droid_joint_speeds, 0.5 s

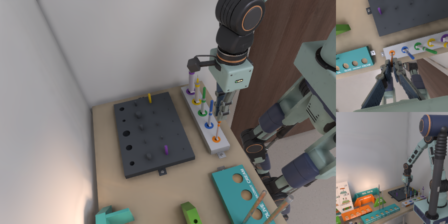R joints 8 20 22 130 -13 32 13, 383 69 139, 0 0 -100, 18 -98 0, 8. Torso joints 393. Base. Camera 538 466 608, -1 -67 -75, -99 9 -6

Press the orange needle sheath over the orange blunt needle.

[-0.02, 0.04, -0.02, 0.00, -0.03, -0.04, 0.03, 1.00, 0.000, 0.000, 0.000, 0.000]
